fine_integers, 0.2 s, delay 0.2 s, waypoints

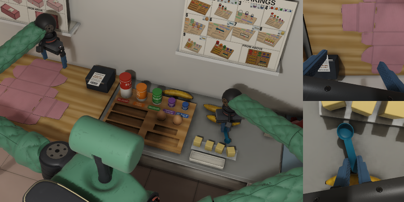R 696 -185 34, 1 0 -100, -56 83 -1, 16. L 480 617 243, 0 0 -100, 0 100 0, 110. Camera -393 -442 1359, 58 35 -73, 52 -85 1
69573,-18506,3427,-9104,30011,-64,1562,48027,61702,24322,12,-31393,-31,11000

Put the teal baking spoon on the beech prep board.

69613,-18947,3427,-4524,31061,-75,0,48034,61661,24335,15,-31402,-17,11000
